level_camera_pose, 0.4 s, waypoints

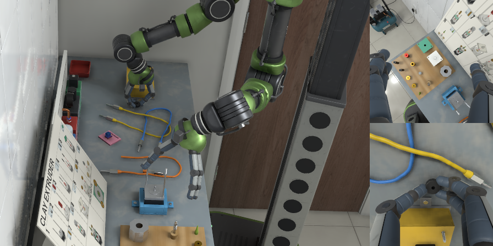R -22 1258 1756, -3 100 -1, -98 -3 -20, 12, tips 0 -14 143, 12 16 146, -12 13 145. L 79 996 1086, -34 83 -44, -80 0 61, 126, tips 0 75 145, 12 -74 147, -12 -74 147. Base. Camera 1281, 7 60 80, 99 -12 0
R494814689497600499402497480012t500500500i500500500m500500500 L520749521466583456420500561126t500500500i500500500m500500500 B500500500

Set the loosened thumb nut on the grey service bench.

R494816689496600499402496481000t500532481i500466480m500472485
